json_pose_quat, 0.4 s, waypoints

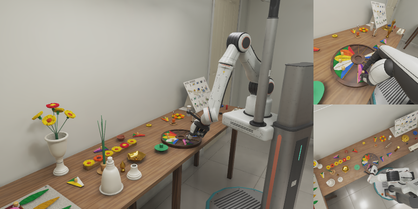R 250 395 44, 32 31 -90, 68 -74 -1, 5, tips 21 46 177, 23 81 179, 10 63 94, -14 60 83, -31 58 75. Base. Camera -822 1272 681, 82 -49 -29, -51 -86 1
{"arm": {"position": [0.250, 0.395, 0.044], "rotation": [0.088, -0.908, -0.352, -0.210], "gripper": 0.005, "thumb": [0.021, 0.046, 0.177], "index": [0.023, 0.081, 0.179], "middle": [0.010, 0.063, 0.094], "ring": [-0.014, 0.060, 0.083], "little": [-0.031, 0.058, 0.075]}, "base": [0.000, 0.000, 0.000]}

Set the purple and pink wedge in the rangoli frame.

{"arm": {"position": [0.250, 0.395, 0.068], "rotation": [0.086, -0.909, -0.348, -0.211], "gripper": 0.029, "thumb": [0.022, 0.029, 0.176], "index": [0.022, 0.101, 0.177], "middle": [0.009, 0.064, 0.099], "ring": [-0.014, 0.057, 0.088], "little": [-0.030, 0.056, 0.082]}}
